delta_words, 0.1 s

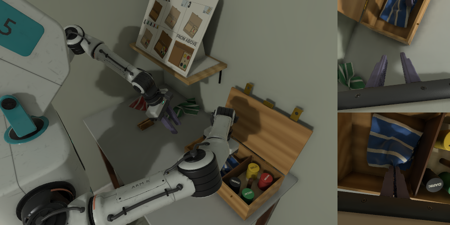R 152 754 556, -2 100 0, 62 1 -79, 3. L -6 658 687, 42 91 4, -37 21 -91, 35. Base. Camera 818, -4 64 77, 100 5 0

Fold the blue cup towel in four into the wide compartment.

R right 5 down 8 near 2 ccw 1 close 3 L right 0
